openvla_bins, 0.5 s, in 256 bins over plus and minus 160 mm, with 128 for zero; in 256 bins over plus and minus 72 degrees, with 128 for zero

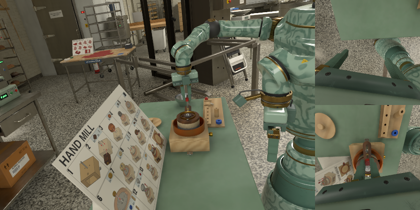R 135 -34 999, 15 90 41, 99 -16 -2, 15. L 307 104 586, 14 90 41, 40 -43 81, 108. Base. Camera 598, -14 -90 -41

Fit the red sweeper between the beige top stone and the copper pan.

131 144 135 128 128 128 16 128 128 128 128 128 128 251 128 128 128
